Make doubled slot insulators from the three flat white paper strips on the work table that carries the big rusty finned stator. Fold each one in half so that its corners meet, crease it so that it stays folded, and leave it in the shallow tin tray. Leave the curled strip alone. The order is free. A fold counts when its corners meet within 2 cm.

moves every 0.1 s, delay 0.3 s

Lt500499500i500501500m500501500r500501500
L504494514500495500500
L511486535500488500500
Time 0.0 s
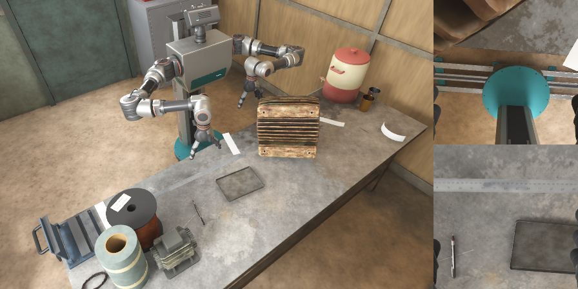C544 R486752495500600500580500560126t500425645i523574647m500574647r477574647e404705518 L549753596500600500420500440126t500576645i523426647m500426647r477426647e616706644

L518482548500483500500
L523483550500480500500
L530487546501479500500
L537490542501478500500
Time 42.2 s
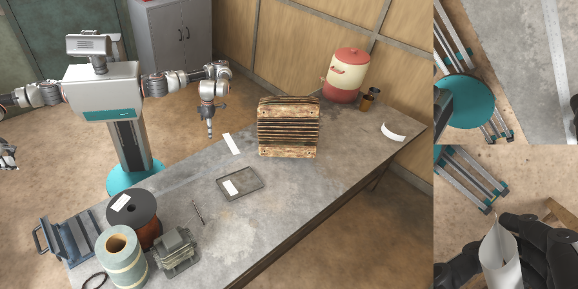C544 R276736457500600500488500401003t500485644i523503646m500505646r477504646e213701511 L490750537500600500517500401126t500574645i523427647m500427647r477427647e507713615

B500501502
B498504508
B495508517
B493513527
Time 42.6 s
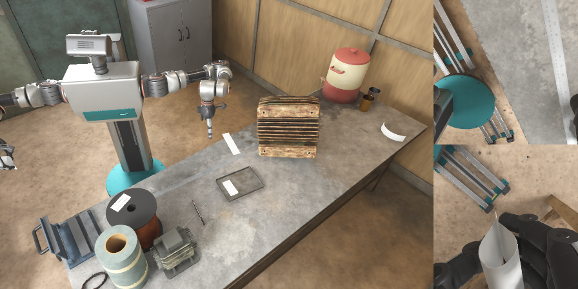C544 R276736457500600500488500401003t500485644i523503646m500505646r477504646e213701511 L490750537500600500517500401126t500574645i523427647m500427647r477427647e507713615

B491518536
B489522544
B487526552
L500500501 B487531559
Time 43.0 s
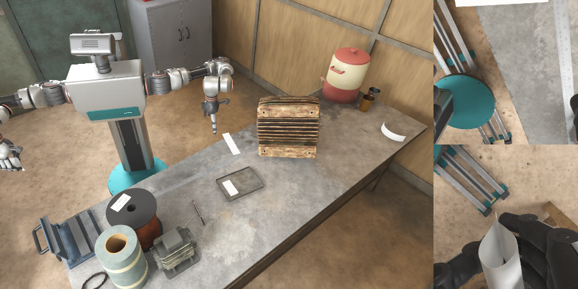C544 R290736455500600500496500400003t500485644i523503646m500505646r477504646e223701503 L498750551500600500524500403126t500574645i523427647m500427647r477427647e508713630

B487536565
B487539569
B489542574
B491545577
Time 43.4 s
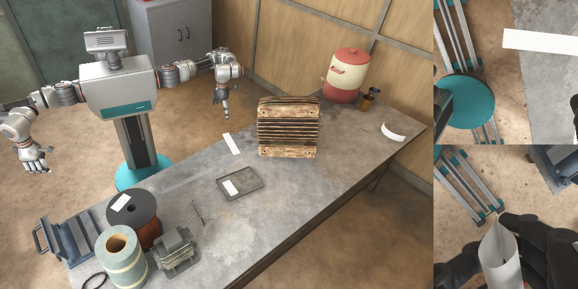C544 R325736452500600500514500401003t500485644i523503646m500505646r477504646e251701489 L512750583500600500541500409126t500574645i523427647m500427647r477427647e509713664

B493548579
B496549580
B499549581
B501548580
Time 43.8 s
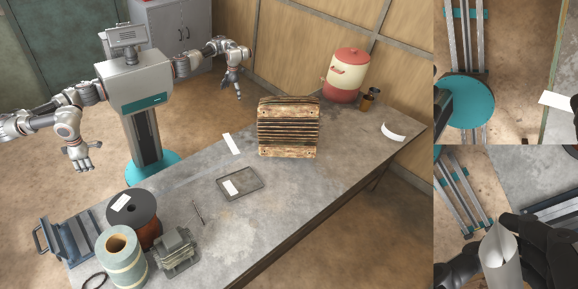C544 R375736457500600500536500407003t500485644i523503646m500505646r477504646e294701475 L527750628500600500561500421126t500574645i523427647m500427647r477427647e505713705

B504546577
B508543573
B509540569
R500501499500500499500 B510536564
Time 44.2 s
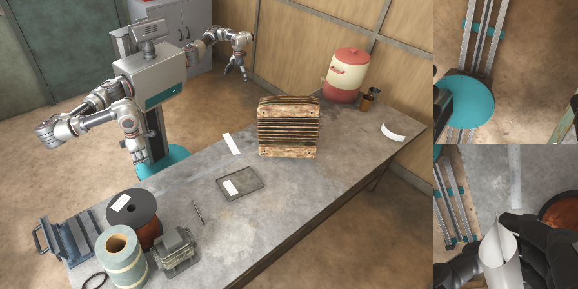C544 R428736470500600500558500418003t500485644i523503646m500505646r477504646e345701468 L534750673500600500578500438126t500574645i523427647m500427647r477427647e494713742

B511531558
B510526551
B509522544
B508517536
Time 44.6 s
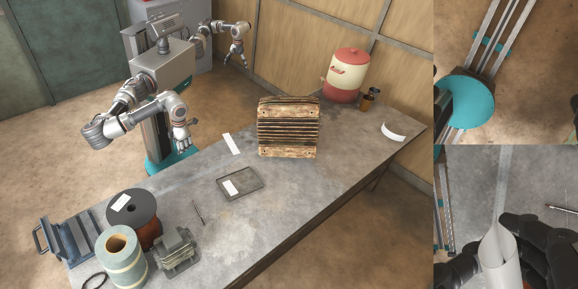C544 R470736487500600500573500431003t500485644i523503646m500505646r477504646e389701468 L534750706500600500589500455126t500574645i523427647m500427647r477427647e481713766

B507512527
B505508517
B502504508
hold
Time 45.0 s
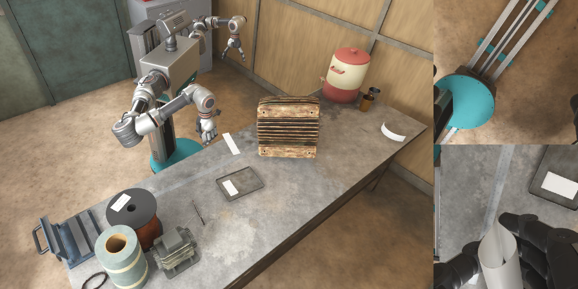C544 R492736498500600500580500440003t500485644i523503646m500505646r477504646e414701471 L531750724500600500594500465126t500574645i523427647m500427647r477427647e471713777

hold
hold
hold
hold
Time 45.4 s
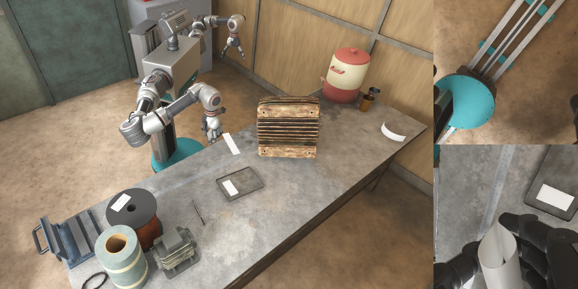C544 R495736500500600500581500441003t500485644i523503646m500505646r477504646e417701471 L530750726500600500594500466126t500574645i523427647m500427647r477427647e470713779

hold
hold
R517516501502505503500
R534532503505510506500
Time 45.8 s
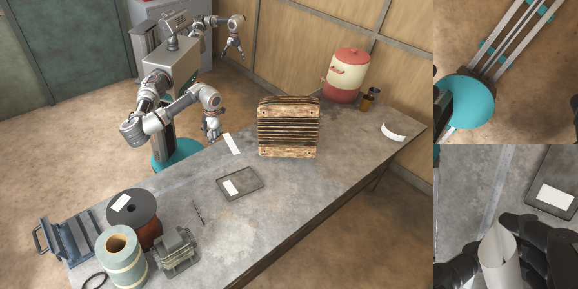C544 R495736500500600500581500441003t500485644i523503646m500505646r477504646e417701471 L530750726500600500594500466126t500574645i523427647m500427647r477427647e470713779

R542539504506512508500
R542538504506512507500
R540537504506512506500
R539537504507512505500
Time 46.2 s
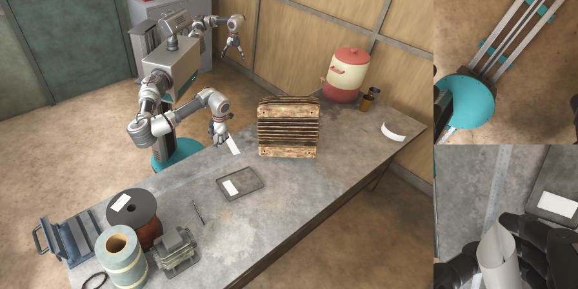C544 R507747501493600507573510432003t500484644i523503646m500505646r477504646e430703471 L530750726500600500594500466126t500574645i523427647m500427647r477427647e470713779

R540538504507512505500
R541538504507512505500e539512512
R539537504507512504500
R536534503507511503500
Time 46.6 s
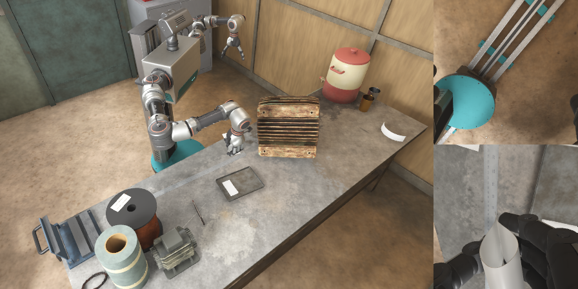C544 R524763503485597519558524422003t500484644i523503646m500505646r477504646e448709475 L530750726500600500594500466126t500574645i523427647m500427647r477427647e470713779

R529528502506509502500
R521520502504507502500
R511510501
hold
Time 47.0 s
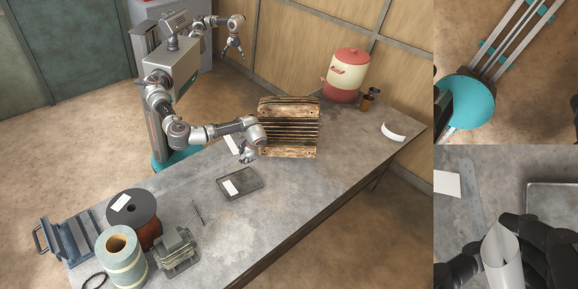C544 R539778504483593532543536417003t500484644i523503646m500505646r477504646e463715481 L530750726500600500594500466126t500574645i523427647m500427647r477427647e470714779

hold
hold
R493511491505499502500
R486520483509499504500
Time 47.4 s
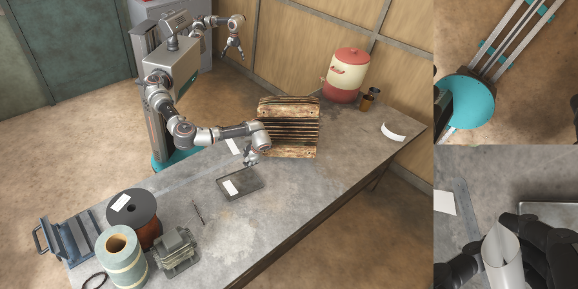C544 R542780504483593534540537417003t500484644i523503646m500505646r477504646e466717483 L530750726500600500594500466126t500574645i523427647m500427647r477427647e470714779

R491521485509499504500
R499517491506499503500
R503513495500500500500
R502511495495500498500
